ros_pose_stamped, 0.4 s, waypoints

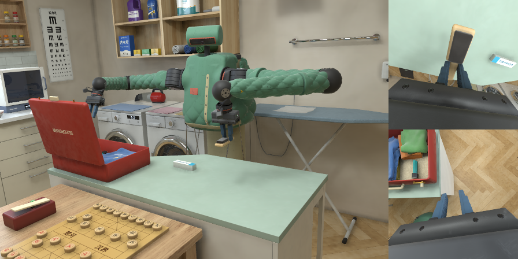R 546 -542 1000, 49 9 -86, 18 -98 0, 27. L 604 444 989, -14 0 -99, 5 -100 -1, 19. Base. Camera 1809 1148 1375, -78 -57 -24, -58 81 -5
right_pose: {position: {x: 0.5460, y: -0.5422, z: 0.9995}, orientation: {x: -0.962, y: -0.085, z: -0.259, w: 0.024}}
right_gripper: {position: 0.0275}
left_pose: {position: {x: 0.6037, y: 0.4443, z: 0.9887}, orientation: {x: -0.997, y: -0.026, z: 0.072, w: 0.001}}
left_gripper: {position: 0.0190}
base: {forward: 0.0000, left: 0.0000, turn_left: 0.000}

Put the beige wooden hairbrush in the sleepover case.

right_pose: {position: {x: 0.5458, y: -0.5427, z: 0.9991}, orientation: {x: -0.962, y: -0.085, z: -0.259, w: 0.023}}
left_pose: {position: {x: 0.6238, y: 0.2864, z: 1.0017}, orientation: {x: -0.997, y: -0.013, z: 0.073, w: 0.000}}
left_gripper: {position: 0.0004}
